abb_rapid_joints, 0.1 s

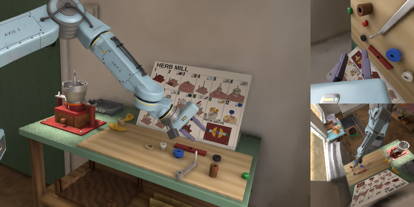R joints -34 61 -43 95 -26 -15 -19, 751 31 99, 74 -21 -64, -64 9 -76, 36. Torso joints 481. Base. Camera 410 -625 429, 29 91 -30, 96 -28 7
MoveAbsJ [-34.2,61.0,-43.1,94.6,-26.1,-15.2,-18.7], vmax, fine, tool0;
g_MoveTo 35.6;
Set_torso [480.5];
Set_base [0.0,0.0,0.0];

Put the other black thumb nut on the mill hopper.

MoveAbsJ [-28.6,61.0,-33.7,85.4,-42.4,4.0,-28.4], vmax, fine, tool0;
Set_base [-0.2,-0.1,0.0];
